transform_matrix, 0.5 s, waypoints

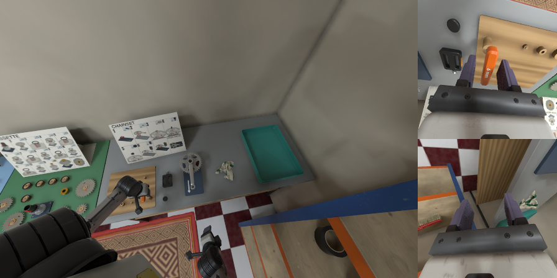R 205 18 90, 41 24 -88, 34 86 39, 60. L 144 432 123, 0 0 -100, -73 68 0, 42. Base. Head 35 57. Camera 217 40 949, 44 31 -84, 58 -81 0
right matrix: -0.848 0.338 0.409 0.205 0.457 0.857 0.239 0.018 -0.270 0.389 -0.881 0.090; gripper: 0.060
left matrix: -0.685 -0.729 -0.002 0.144 -0.729 0.685 0.002 0.432 0.000 0.003 -1.000 0.123; gripper: 0.042
base: 0.000 0.000 0.000
head: 0.619 0.999

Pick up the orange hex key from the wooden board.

left matrix: -0.685 -0.729 -0.001 0.144 -0.729 0.685 0.002 0.431 -0.001 0.002 -1.000 0.124; gripper: 0.002
head: 0.621 1.000
